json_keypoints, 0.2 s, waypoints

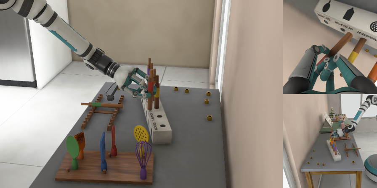R 778 373 151, 90 -15 -41, 29 91 31, 15, tips 0 -14 143, -20 7 92, 9 14 151, -8 14 150, 13 7 123. Base. Camera 1021 -784 669, -21 89 -41, 97 23 0
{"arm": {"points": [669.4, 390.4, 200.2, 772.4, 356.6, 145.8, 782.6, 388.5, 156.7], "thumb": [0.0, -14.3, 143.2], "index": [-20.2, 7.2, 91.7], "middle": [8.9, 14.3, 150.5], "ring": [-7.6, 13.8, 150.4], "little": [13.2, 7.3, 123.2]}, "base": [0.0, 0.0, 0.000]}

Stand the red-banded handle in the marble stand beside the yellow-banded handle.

{"arm": {"points": [691.3, 376.3, 196.2, 801.4, 361.4, 149.6, 803.4, 381.5, 152.4], "thumb": [0.0, -5.8, 138.4], "index": [-19.7, 6.7, 93.4], "middle": [6.8, 5.6, 146.9], "ring": [-5.5, 5.4, 146.7], "little": [14.8, 7.5, 121.3]}, "base": [-0.5, -0.3, 0.000]}
